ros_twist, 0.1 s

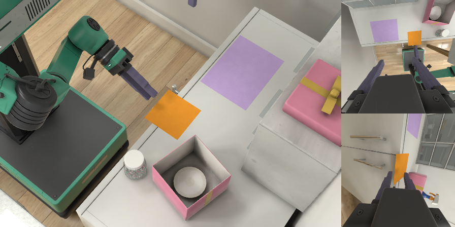R 400 121 27, 87 3 -50, 50 1 87, 32. L 453 257 351, 0 0 -100, 0 -100 0, 80. Camera 824 -370 1150, -27 38 -89, 80 61 1

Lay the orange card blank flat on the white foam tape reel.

right_twist: {linear: {x: 0.033, y: -0.001, z: -0.020}, angular: {x: 0.00, y: 0.00, z: 0.00}}
right_gripper: {position: 0.032}
left_twist: {linear: {x: 0.000, y: 0.000, z: 0.000}, angular: {x: 0.00, y: 0.00, z: 0.00}}
left_gripper: {position: 0.080}
